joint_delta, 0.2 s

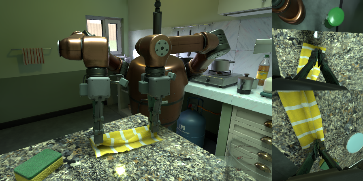R joints 129 47 -121 54 -49 72 -99, 811 -160 957, 23 3 -97, 84 50 22, 2. L joints 128 35 -94 71 121 -87 -1, 718 7 953, -1 0 -100, 86 51 0, 3. Torso joints 204. Camera 1239 20 1236, -95 -13 -28, -14 99 -1

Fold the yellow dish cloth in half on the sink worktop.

R492493500495498489502503 L500496484493505512489503
